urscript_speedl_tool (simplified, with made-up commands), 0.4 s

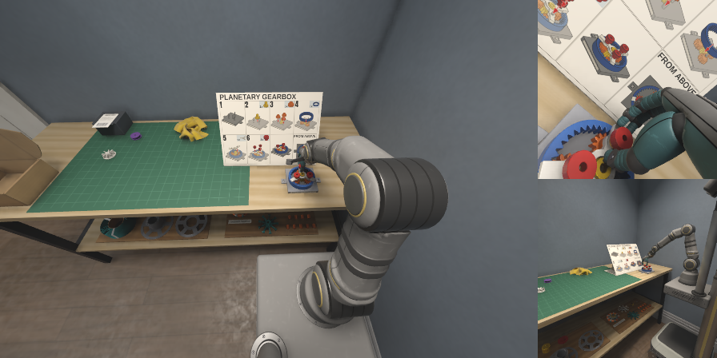R 134 549 491, 0 100 0, 5 0 100, 30, tips 13 18 105, 20 61 106, 6 60 105. Base. Camera 615, 0 79 61, 100 0 0

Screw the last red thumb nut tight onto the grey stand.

speedl(in_tool([0.000, 0.000, 0.001, 0.01, 0.00, -1.23]), a=5)
rq_move(161)
set_thumb([0.000, 0.000, 0.000])
set_index([0.000, 0.000, 0.000])
set_middle([0.000, 0.000, 0.000])
set_base([0.000, 0.000, 0.000])
